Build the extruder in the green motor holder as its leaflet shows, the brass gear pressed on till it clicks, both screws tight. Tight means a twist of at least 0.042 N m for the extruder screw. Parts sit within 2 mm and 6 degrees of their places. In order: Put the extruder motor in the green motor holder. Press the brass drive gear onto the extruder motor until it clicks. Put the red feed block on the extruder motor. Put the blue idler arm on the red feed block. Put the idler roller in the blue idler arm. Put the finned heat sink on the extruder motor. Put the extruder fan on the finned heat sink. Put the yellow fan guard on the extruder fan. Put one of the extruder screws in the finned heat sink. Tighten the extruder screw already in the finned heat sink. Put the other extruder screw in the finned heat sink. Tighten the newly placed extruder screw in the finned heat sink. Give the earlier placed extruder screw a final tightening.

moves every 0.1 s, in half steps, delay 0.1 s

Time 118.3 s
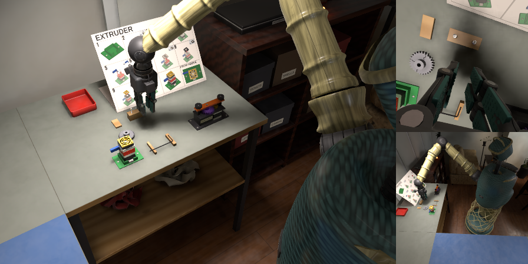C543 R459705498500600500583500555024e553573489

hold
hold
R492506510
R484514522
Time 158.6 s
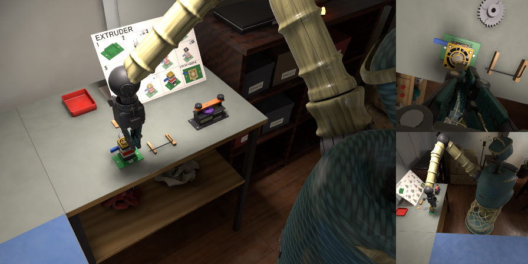C543 R454701450501600501590498543005e538562468

R483506497498620502500
R482506500498620500500
R482506504500618500500
R485506505500610500500
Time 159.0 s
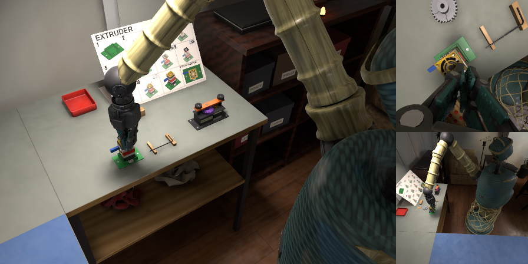C543 R451700450501600501591499458005e530555449

R489508506500596502510
R494506501500544502508
R499502496500476500500
R505502495498424500500
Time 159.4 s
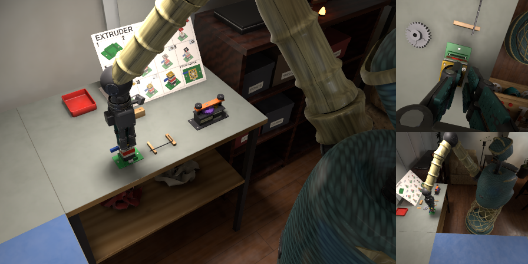C543 R449700450501600501550501414014e525552435

R511502494498396500500
R514502491500386498500
R513502493500384498500
R514500499500382500500
